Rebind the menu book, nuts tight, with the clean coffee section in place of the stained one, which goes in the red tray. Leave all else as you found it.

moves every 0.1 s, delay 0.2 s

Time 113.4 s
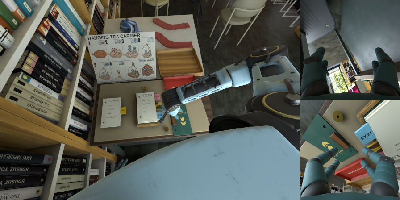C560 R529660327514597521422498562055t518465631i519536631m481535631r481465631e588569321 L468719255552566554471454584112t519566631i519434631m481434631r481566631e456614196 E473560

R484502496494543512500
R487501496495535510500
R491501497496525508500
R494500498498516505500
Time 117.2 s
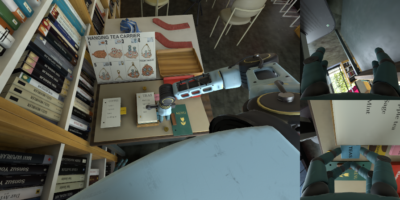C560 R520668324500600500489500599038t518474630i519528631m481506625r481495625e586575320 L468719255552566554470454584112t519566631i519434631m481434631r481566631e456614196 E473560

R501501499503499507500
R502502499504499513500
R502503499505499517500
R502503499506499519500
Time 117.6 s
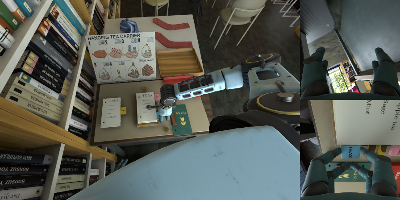C560 R520668324496600502489498599038t518474630i519528631m481506625r481495625e587574319 L468719255552566554470454584112t519566631i519434631m481434631r481566631e456614196 E473560

R501503498506499519500
R502502498504499516500
R502501499502499512500
R501501500500499509500
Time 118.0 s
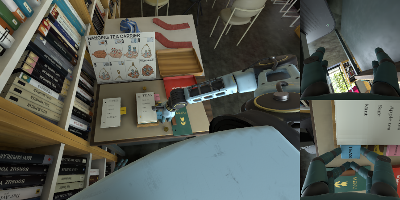C560 R520669324475597508489489599038t518474630i519528631m481506625r481495625e594572315 L467719255552566554471454584112t519566631i519434631m481434631r481566631e456614196 E473560

R499501501500500508500
R497501500499500507500
R497501498499500507500
R498501497499499507500
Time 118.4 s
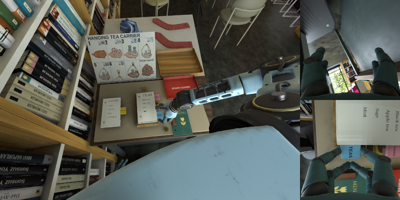C560 R520670324464593508490487599038t518474630i519528631m481506625r481495625e597570312 L468719255552566554471454584112t519566631i519434631m481434631r481566631e456614196 E473560

R501501497499499507500
R502501498499499507500
R502501500499499507500
R500501501499499507500
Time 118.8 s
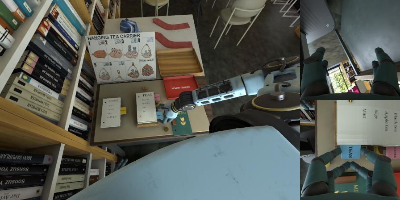C560 R519670324457590506490488599038t518474630i519528631m481506625r481495625e599570312 L468719255552566554471454584112t519566631i519434631m481434631r481566631e456614196 E473560

R498501502499500507500
R496501500499500507500
R496501498499500507500
R498501497499499507500
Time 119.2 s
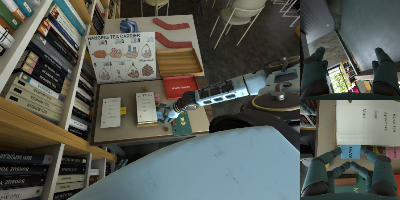C560 R519671324450586505490489599038t518474630i519528631m481506625r481495625e599569311 L467719255552566554471454584112t519566631i519434631m481434631r481566631e456614196 E473560

R500501497499499507500
R501501497498499508500
R501501500499499507500
R498501501499500508500
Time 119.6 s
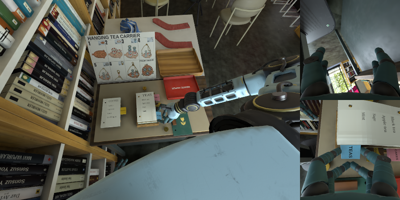C560 R518671324443582503490489599038t518474630i519528631m481506625r481495625e599569311 L468719255552566554471454584112t519566631i519434631m481434631r481566631e456614196 E473560

R498501503499500507500
R497501501499500507500
R498501500499499506500
R499501497
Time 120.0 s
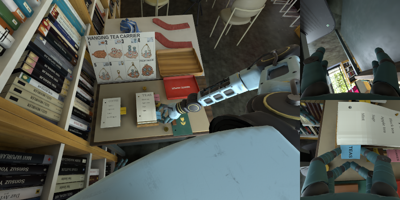C560 R517672324436576502491490599038t518474630i519528631m481506625r481495625e595566316 L467719255552566554471454584112t519566631i519434631m481434631r481566631e456614197 E473560

R501500496
R502499497
R502498499e504500497
R501498501e504500497
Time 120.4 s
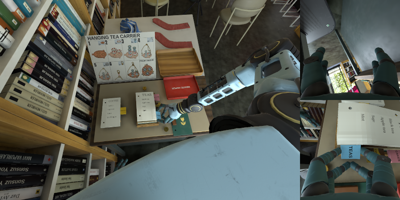C560 R517672324432574501491490599038t518474630i519528631m481506625r481495625e591564320 L468719255552566554471454584112t519566631i519434631m481434631r481566631e456614196 E473560

R499497501
R497496500
R497496498
R498496498
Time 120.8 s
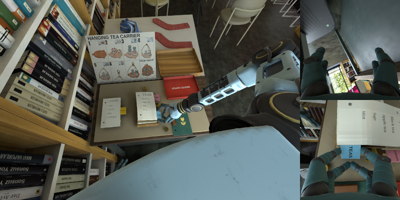C560 R518671325432574501491490599038t518474630i519528631m481506625r481495625e592564319 L467719255552566554471454584112t519566631i519434631m481434631r481566631e456614197 E473560

R501497498
hold
R501498499
hold
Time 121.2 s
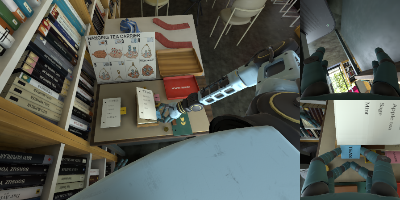C560 R517670324433574501491490599038t518474630i519528631m481506625r481495625e593564319 L468719255552566554471454584112t519566631i519434631m481434631r481566631e456614197 E473560

hold
hold
hold
hold
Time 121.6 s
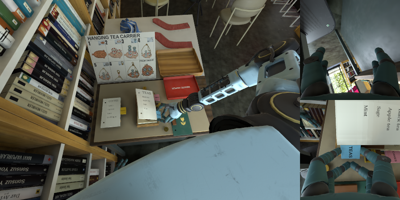C560 R517670324432574501491490599038t518474630i519528631m481506625r481495625e593564319 L468719255552566554471454584112t519566631i519434631m481434631r481566631e456614196 E473560

hold
R499499499
hold
hold
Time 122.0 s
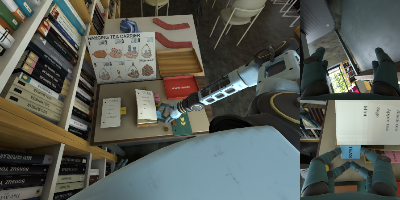C560 R517670324432574501491490599038t518474630i519528631m481506625r481495625e593564319 L468719255552566554471454584112t519566631i519434631m481434631r481566631e456614197 E473560

R502497499501500497500
R505494498502501493500t500522493i500463484
R510489497502501486500
R517485499503502480500
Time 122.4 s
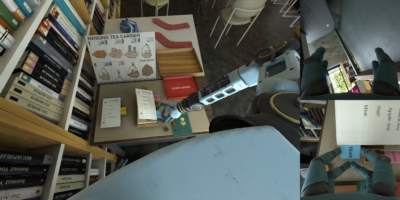C560 R518670324434575501491490599038t518474630i519528631m481506625r481495625e593563319 L468719255552566554471454584112t519566631i519434631m481434631r481566631e456614196 E473560

R525483503504502478500
R533485507505503479500
R544489510504502483500
R555493512502502487500
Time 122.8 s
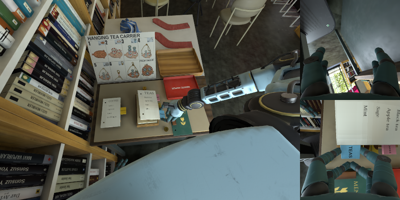C560 R524665325451587505490489599038t518474631i519528631m481506625r481495625e602563311 L467719255552566554471454584112t519566631i519434631m481434631r481566631e456614197 E473560

R564496512501502490500
R569498508501502492500
R571501501501501494500
R571504494501501495500
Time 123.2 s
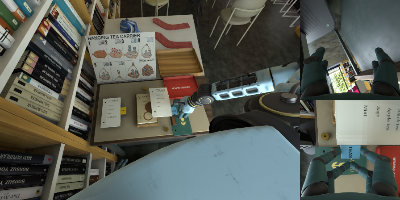C560 R542663329465593508491488599038t518474631i519528631m481506625r481495625e608557305 L468719255552566554470454584112t519566631i519434631m481434631r481566631e456614196 E473560

R570507485
R568509479
R567510475e510486479
R567510475500500498500e509491478
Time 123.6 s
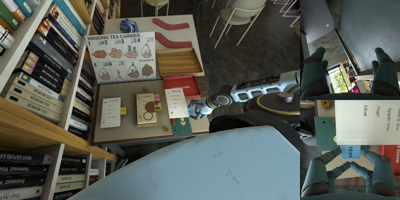C560 R566665327469595509491487599038t518474631i519528631m481506625r481495625e614549296 L467719255552566554471454584112t519566631i519434631m481434631r481566631e456614197 E473560

R563513476500500496500
R556517477499500494500
R543521482497499490500
R530525487495499486500
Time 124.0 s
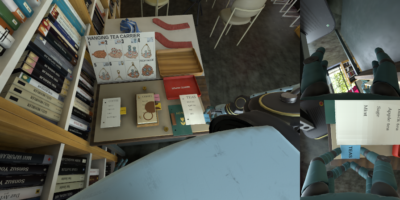C560 R588669318472595509492488599038t518474631i519528631m481506625r481495625e617545289 L467719255552566554471454584112t519566631i519434631m481434631r481566631e456614197 E473560

R517525492494500484500
R506521495494500484500
R501515498496501486500
R499509500497501488500
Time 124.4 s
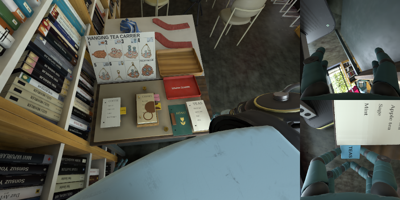C560 R598677314486599504490495599038t518474631i519528631m481506625r481495625e615548293 L467719255552566554471454584112t519566631i519434631m481434631r481566631e456614197 E473560

R499505500499501491500
R499502501
hold
R499500500500500499500
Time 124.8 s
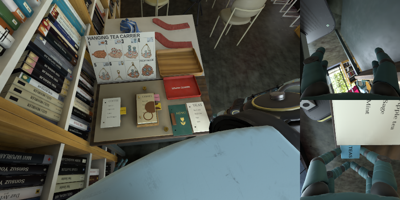C560 R599680314499600500490499600038t518474631i519528631m481506625r481495625e613552297 L467719255552566554471454584112t519566631i519434631m481434631r481566631e456614197 E473560

hold
hold
Rt500519494i500468487m500491495r500509495
Rt500508498i500486496m500496498r500504498
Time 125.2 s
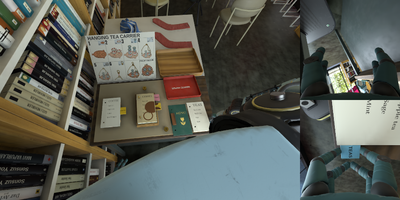C560 R599680314500600500490500600038t518474631i519528631m481506625r481495625e613552297 L467719255552566554471454584112t519566631i519434631m481434631r481566631e456614197 E473560

Rt500499500i500501500m500501500r500499500
Rt500497500i500503500m500503500r500497500
Rt500495500i500504500m500504500r500495500
Rt500489500i500510500m500519504r500479504
Rm500522505r500477505
Rt500496501i500503500m500521505r500478505
Ri500499500m500514503r500486503
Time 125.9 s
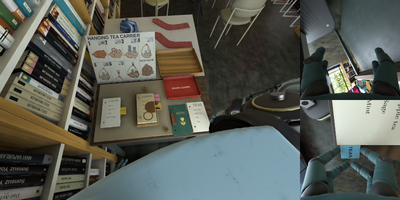C560 R599680314500600500490500600049t518468631i519533631m481512626r481489626e613552297 L467719255552566554471454584112t519566631i519434631m481434631r481566631e456614197 E473560

Rt500502500m500508501
Ri500498500r500496501
hold
Rr500498500
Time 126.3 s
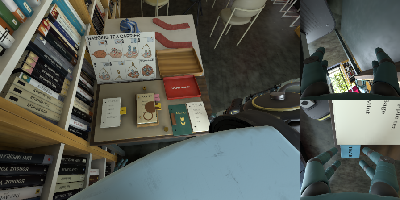C560 R599680314500600500490500600057t518464631i519537631m481533631r481467631e613552297 L467719255552566554471454584112t519566631i519434631m481434631r481566631e456614197 E473560

R500493499m500501500
R500485499
R499471500
R498459499
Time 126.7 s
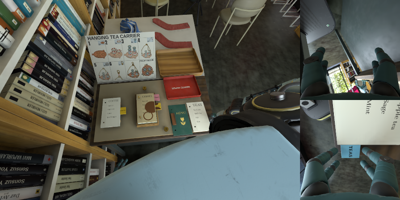C560 R599680314500600500490500600055t518465631i519536631m481535631r481465631e613552297 L467719255552566554471454584112t519566631i519434631m481434631r481566631e456614196 E473560

R496454500
R493457501501500500500
R481468504503500500500
R468480508505500500500
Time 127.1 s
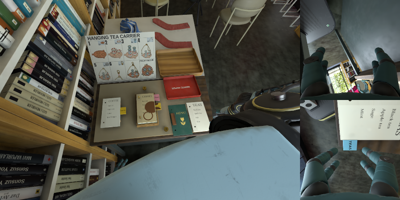C560 R598667314500600501490499600055t518465631i519536631m481535631r481464631e616543290 L467719255552566554471454584112t519566631i519434631m481434631r481566631e456614197 E473560

R451489514508500500500
R439494518510500500500
R430496520511500500500
R427496521510500500500
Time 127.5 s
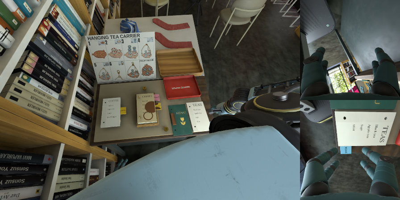C560 R588660317500600507490493599055t518465631i519536631m481535631r481464631e617539287 L467719255552566554471454584112t519566631i519434631m481434631r481566631e456614197 E473560

R426497522507500500500
R426499523
R426501523
R426503523497500501500
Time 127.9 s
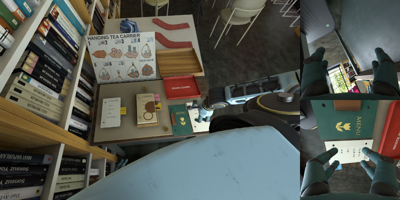C560 R564659325501599517490484598055t518465631i519536631m481535631r481464631e614548296 L467719255552566554471454584112t519566631i519434631m481434631r481566631e456614197 E473560

R426504523494500501500e454532547
R426505524491500501500
R432505522490499500500
R439505520490499500500
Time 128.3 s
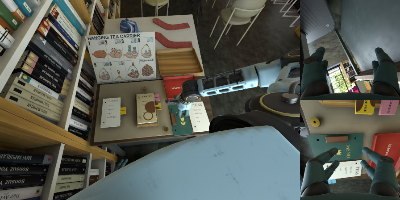C560 R540661332500599513491487599055t518465631i519536631m481535631r481464631e603561311 L467719255552566554471454584112t519566631i519434631m481434631r481566631e456614196 E473560

R452504514492500501500
R465502510495500501500
R481501505
R491500502499500501500
